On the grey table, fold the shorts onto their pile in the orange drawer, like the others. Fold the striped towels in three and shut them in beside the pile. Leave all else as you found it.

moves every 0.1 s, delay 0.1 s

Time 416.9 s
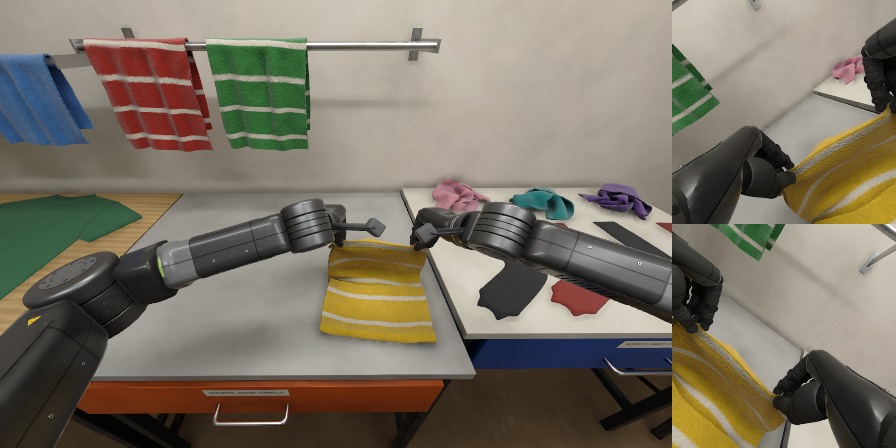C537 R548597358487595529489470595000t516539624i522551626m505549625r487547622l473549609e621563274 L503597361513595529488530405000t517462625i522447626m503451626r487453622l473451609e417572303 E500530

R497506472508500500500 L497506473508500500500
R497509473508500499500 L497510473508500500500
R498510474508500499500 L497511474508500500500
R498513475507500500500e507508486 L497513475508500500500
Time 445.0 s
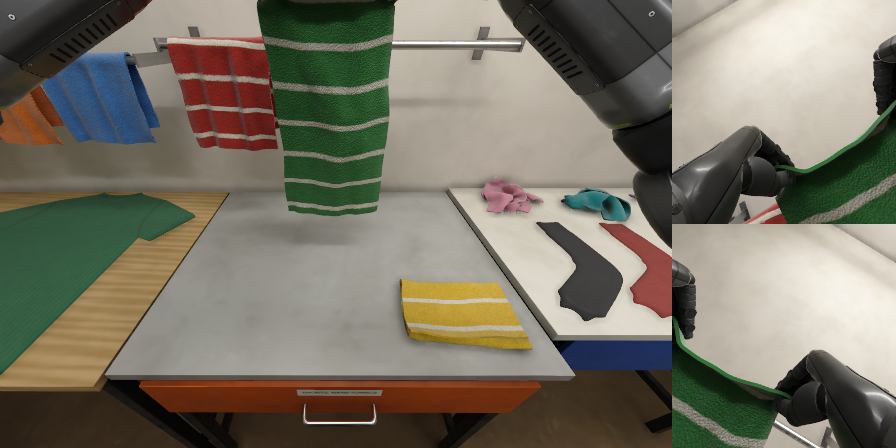C537 R523486387481550585496414550000t516536625i522550626m504548626r487547622l472588610e585528296 L476486388521550584494587450000t517460625i522448626m503453626r487453622l472451609e410521291 E500530

R500522520499500500500 L499522520
R500522516498500500500 L499522517499500500500
R500523512 L499523513499499500500
R501523509498501500500 L499523509498499499500
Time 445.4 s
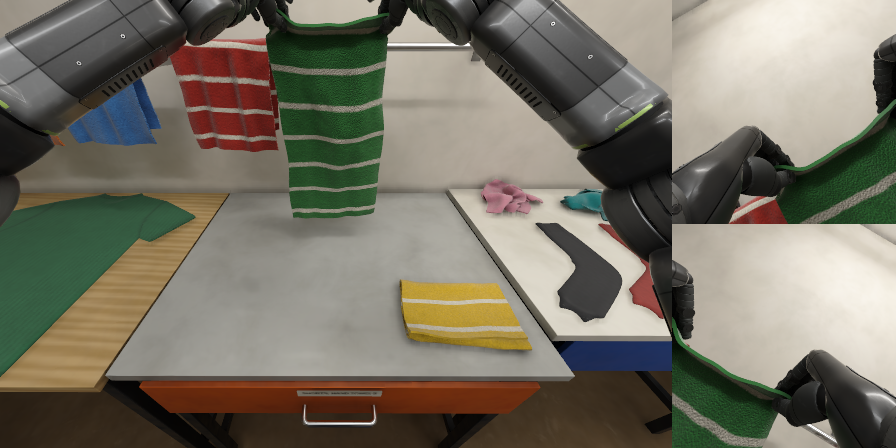C537 R523496397481552583495415552000t516536625i522550626m504548626r487547622l472588610e583533298 L476496397521552583494585448000t517460625i522448626m503453626r487453622l472451609e412526295 E500530

R501522504 L500522503498500499500
R501522499499500500500 L499521498498500500500e494509501
R501522493498500500500 L499522493e491507499
R501521488497500500500 L500521489498500500500e489509498
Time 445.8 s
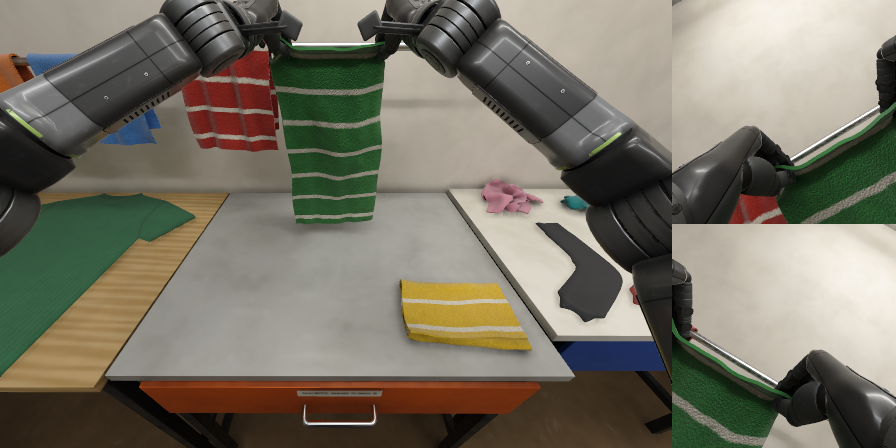C537 R523506399481554582496416554000t516536625i522550626m504548626r487547622l472588610e585539299 L475506400521554582495584446000t517460625i522448626m503453626r487453622l472451609e411531296 E500530

R500520484497500500500 L500521484497500500500
R500520481497500500500 L500520481497500500500
R500520478496500500500e514506495 L500520478496500500500
R500518475495500500500 L500519476495500500500
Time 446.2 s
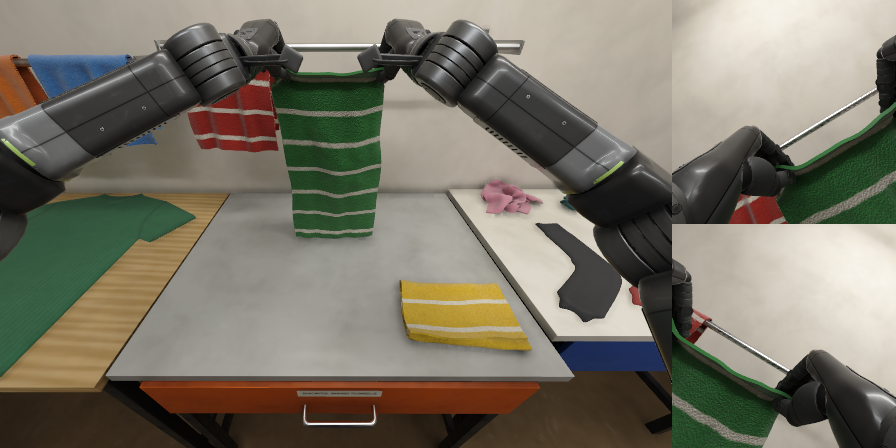C537 R523516394481557580496418557000t516536625i522550626m504548626r487547622l472588610e590544298 L475516394521556580495582443000t517460625i522448626m503453626r487453622l472451609e405535295 E500530

R500518473494500500500 L500517473494500500500
R500517471493500500500e507503497 L500516471493500500500e486499490
R500517471492500500500e511501494 L500516470492501501500
R500516470491499500500 L500516470491501501500
